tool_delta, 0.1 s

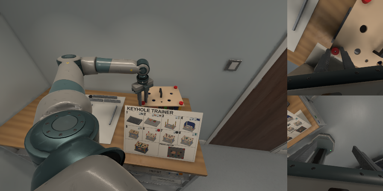R 462 218 22, 0 100 0, 68 0 -74, 128. L -5 533 541, 0 100 0, 80 0 60, 36. Base. Head 47 41. Camera 720, 0 66 75, 100 0 0

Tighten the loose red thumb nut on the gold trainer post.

R500500500500500500500 L500501501501500472500 B500500500
